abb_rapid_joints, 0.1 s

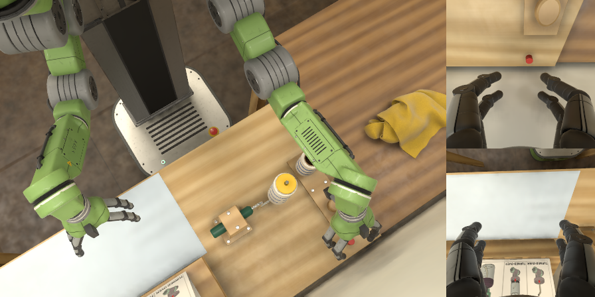R joints 23 -37 83 81 119 155 3, 421 -320 160, 21 0 -98, 0 100 0, 126, tips 18 -74 147, 18 74 147, -18 74 147, -18 -74 147. L joints -3 35 27 43 150 94 63, 756 164 107, 43 -1 -90, 2 100 1, 65, tips 19 40 146, 18 -40 147, -18 -40 146, -18 40 146. Torso joints 711. Base. Camera 638 -122 1135, -23 14 -96, 53 85 -1
T_ROB_R: MoveAbsJ [23.1,-36.9,83.0,80.8,118.6,155.5,3.0], vmax, fine, tool0;
T_ROB_R: g_MoveTo 126.1;
T_ROB_R: Set_thumb [18.4,-73.8,146.7];
T_ROB_R: Set_index [18.4,73.7,146.7];
T_ROB_R: Set_middle [-18.4,73.7,146.7];
T_ROB_R: Set_ring [-18.4,-73.7,146.7];
T_ROB_L: MoveAbsJ [-3.2,35.0,26.9,42.9,150.5,94.4,63.3], vmax, fine, tool0;
T_ROB_L: g_MoveTo 64.6;
T_ROB_L: Set_thumb [18.9,40.2,146.2];
T_ROB_L: Set_index [18.4,-40.4,146.7];
T_ROB_L: Set_middle [-18.4,-40.0,146.4];
T_ROB_L: Set_ring [-18.4,40.0,146.4];
Set_torso [711.3];
Set_base [0.0,0.0,0.0];

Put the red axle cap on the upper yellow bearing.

T_ROB_R: MoveAbsJ [23.1,-37.0,83.1,80.8,118.5,155.5,2.9], vmax, fine, tool0;
T_ROB_L: MoveAbsJ [-1.7,40.9,19.4,38.0,154.6,84.8,66.5], vmax, fine, tool0;
T_ROB_L: g_MoveTo 64.3;
T_ROB_L: Set_index [18.4,-40.1,146.7];
T_ROB_L: Set_middle [-18.4,-40.1,147.1];
T_ROB_L: Set_ring [-18.4,39.8,147.0];
Set_base [-0.1,-0.1,0.0];
